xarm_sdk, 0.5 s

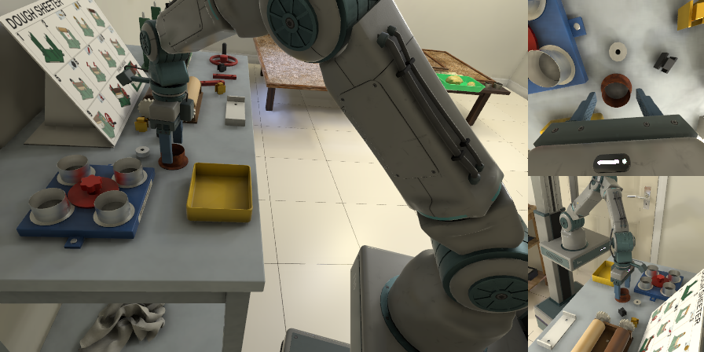R 604 -212 39, 0 2 -100, 17 -99 -1, 72. Base. Camera 323 329 438, 10 -79 -61, -97 -21 11
arm.set_servo_cartesian([604.0, -211.7, 38.9, -179.1, -0.3, 9.6])
arm.set_gripper_position(559)
base.move(0.0, 0.0, 0.0)

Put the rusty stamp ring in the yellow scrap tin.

arm.set_servo_cartesian([604.1, -211.2, 19.3, -179.2, -0.3, 9.6])
